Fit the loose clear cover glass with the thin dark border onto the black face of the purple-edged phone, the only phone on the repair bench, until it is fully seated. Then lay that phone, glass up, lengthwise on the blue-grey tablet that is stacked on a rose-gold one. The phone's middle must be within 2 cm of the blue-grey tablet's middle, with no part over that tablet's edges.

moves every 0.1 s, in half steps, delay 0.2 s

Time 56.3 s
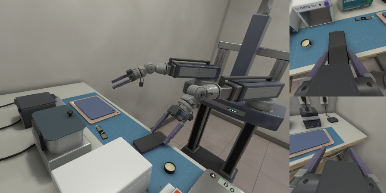C524 R462587468414547479477500597080e540557486 L526601373441570459443500582067e586557408

hold
hold
L500492497499500504500
L494486494496500507470
L479486484496500507500
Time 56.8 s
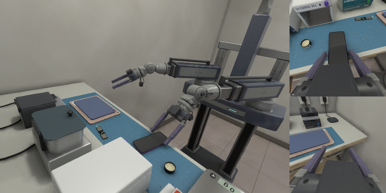C524 R462587468414547479477500597080e540557486 L526601373441570459443500582076e586557408

L465492476
L465500476
L476502481501500499500
L489502491
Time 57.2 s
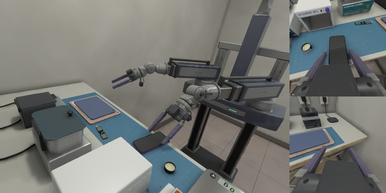C524 R462587468414547479477500597080e540557486 L521599370439567457443500582073e582557405

hold
hold
hold
hold
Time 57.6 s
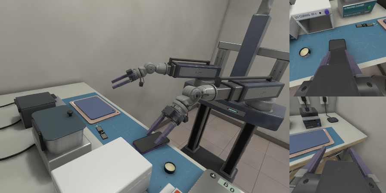C524 R462587468414547479477500597080e540557486 L519600368439567458443500582046e580557404

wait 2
R501500499 L501500499
R501502499 L501502499
R500504500 L501504499
R500504500 L501506499
R500506500 L500506500
R501508499 L500508500
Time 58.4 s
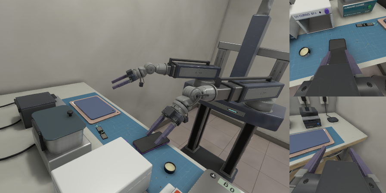C524 R462588468414547479477500597080e540558486 L519600368439567458443500582046e580558404

R501508499 L500510500
R501508499 L501514499
R499498499e500498500 L500500497501500499500e500498500
hold
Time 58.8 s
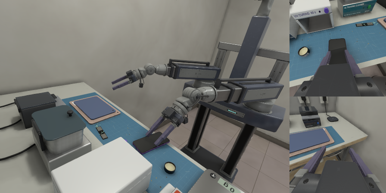C524 R462589468414547479477500597080e540560486 L519601368438566457443500582046e581560405

hold
hold
hold
L500496500499500501514
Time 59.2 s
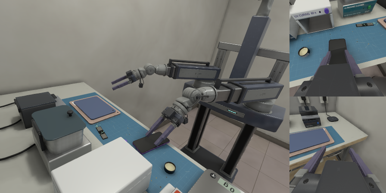C524 R462589468414547479477500597080e540559486 L519601368438566457443500582046e581559404

L500494500497500503534
L500494500
L503496500
hold
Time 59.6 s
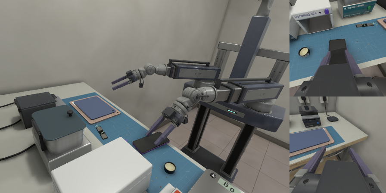C524 R462589468414547479477500597080e540559486 L519600368438565457443500582046e581559405

hold
hold
hold
hold
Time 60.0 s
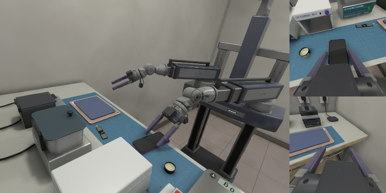C524 R462589468414547479477500597080e540559486 L519600368438565456443500582074e581559405

L500500500
L500506500503500497500
L500510500506500494500
L501510499
L501508499503500494500
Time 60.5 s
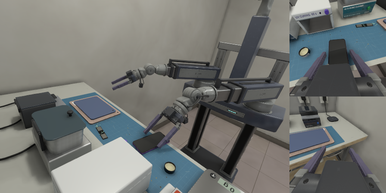C524 R462589468414547479477500597080e540559486 L519601368438566457443500582080e581559405

R501498499
hold
hold
L500498500500500500486
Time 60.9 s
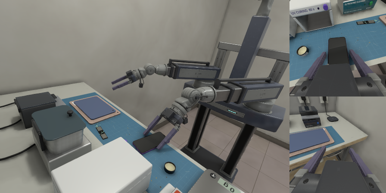C524 R462589468414547479477500597080e540559486 L519603368441569459443500582080e579559404

hold
hold
L501498499
hold
hold
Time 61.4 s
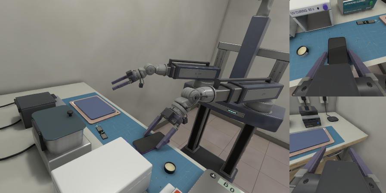C524 R462589468414547479477500597080e540559486 L519603368441569458443500582071e579559404

L501498499500500500493
L501498499500500500504
hold
hold
hold
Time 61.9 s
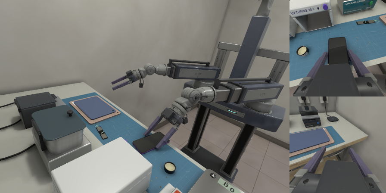C524 R462589468414547479477500597080e540559486 L519603368441569458443500582070e579559404

hold
R500494500 L500494500
R500484500e500488500 L500484500e500488500
R501476499e500478500 L500476500e500478500
R501478499e500482500 L501478499e501482499
L503488500
hold
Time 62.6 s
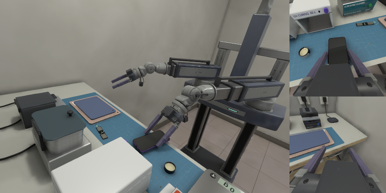C524 R462586468414547479477500597080e540557486 L519600368441569458443500582070e579557404

hold
hold
L491488506497504506500
L479478515494512511500
L463472531494522514500
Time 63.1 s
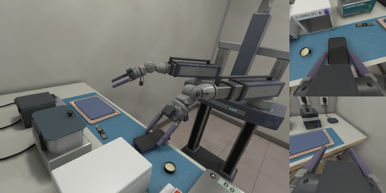C524 R462585468414547479477500597080e540556486 L519599368440569458443500582070e580556404

L447474543493530513500
L436482549494536508500
L430488552497538506500
L430492552499538504500
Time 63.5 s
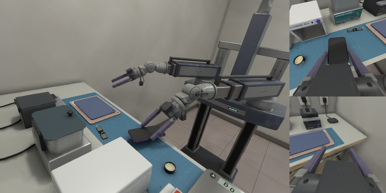C524 R462585468414547479477500597080e540556486 L512595374430562464454500589070e579556405

L432494553500540503500
L435496553501540501500
L435496550501538501500
L433496552500538500500
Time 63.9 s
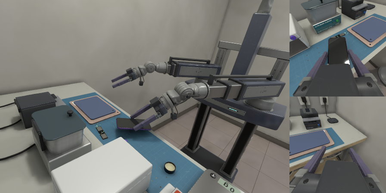C524 R462585468414547479477500597080e540556486 L498593385422560484480500598070e570556404

L433498552499538501500
L432498553500540500500
L435498553500540500500
L435498553500538500500
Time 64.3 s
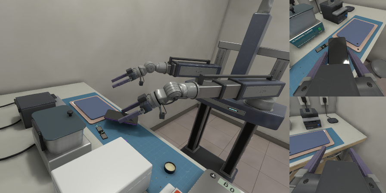C524 R462585468414547479477500597080e540556486 L484593395420560506507500600070e557556400

L435496553500538500500
L433498552500538500500
L435498550500538500500
L435500550499538499500
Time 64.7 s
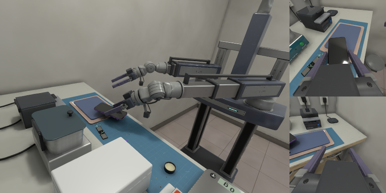C524 R462585468414547479477500597080e540556486 L470593406425560527534500594070e541556398

L435502550499538499500
L440506548496534496500
L449510539496530493500
L463514528494522491500
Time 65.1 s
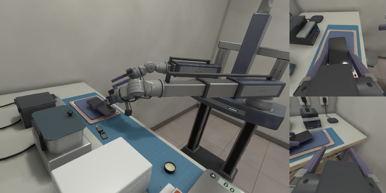C524 R462585468414547479477500597080e540556486 L454594418437561548561500580070e515556396

L477512520493514493500
L491508508
hold
L503496497500500500500
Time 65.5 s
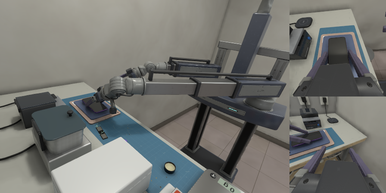C524 R462586468414547479477500597080e540556486 L447597424447566553571500571070e505556397

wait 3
L501498499
L501502499497500497500
L501508501496500496500
R503498500 L501510501494500494500
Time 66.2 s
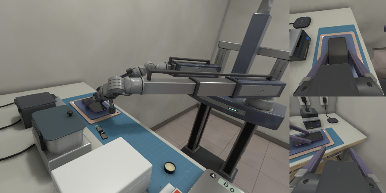C524 R462585468414547479477500597080e540556486 L447598424448567553571500570070e504556397

L503510500494500494500
R501498499 L501496499500500500500
hold
hold
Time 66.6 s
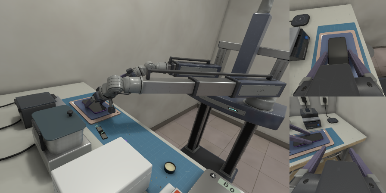C524 R462585468414547479477500597080e540556486 L447599424449569551571500570070e503556398

L503496500
hold
hold
L501498499500500500510
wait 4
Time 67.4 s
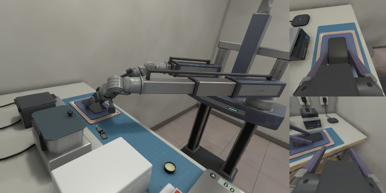C524 R462586468414547479477500597080e540556486 L447599424449569552571500570070e503556398

hold
L503496500
L504488499504500504500
L507474493511500509500
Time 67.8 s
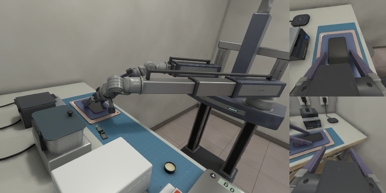C524 R462586468414547479477500597080e540556486 L447599424449569552571500570080e503556398

L521460479517500514500
L537452464518500519500
L551456449517500517500
L558466440513500513500
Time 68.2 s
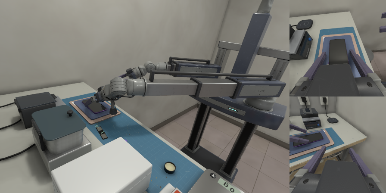C524 R462586468414547479477500597080e540556486 L449594421445561557571499570080e506556394

L561476440508500509500
L556484445506500506500
L544490457
L533494468
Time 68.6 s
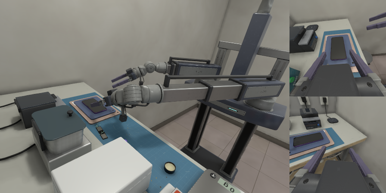C524 R462586468414547479477500597080e540556486 L461588410440551561571500570080e520556382

L519496482
hold
L501498499500500500500
hold
